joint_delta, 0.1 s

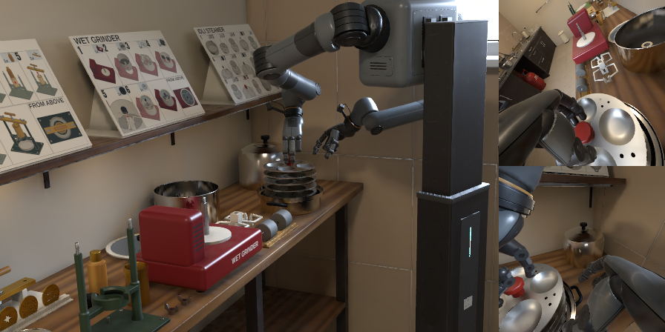R joints -2 42 -53 114 -17 -48 112, 451 -76 978, 18 54 -82, 91 -41 -7, 41, tips 18 3 123, 27 87 125, 6 35 76, -13 40 67. L joints 67 25 -87 83 84 -96 -155, 490 53 986, 10 -11 -99, 67 -73 15, 46, tips 17 -16 124, 26 -78 125, 6 -79 124, -13 -40 64. Torso joints 880. Base. Camera -1095 1672 1473, 72 -65 -22, -68 -74 -4

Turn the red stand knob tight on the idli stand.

R501501500502502497499500t500500500i499500500m500500500r500500500 L490505528477546512607499t500501500i500500500m500501500r500500503 T498 B500500500
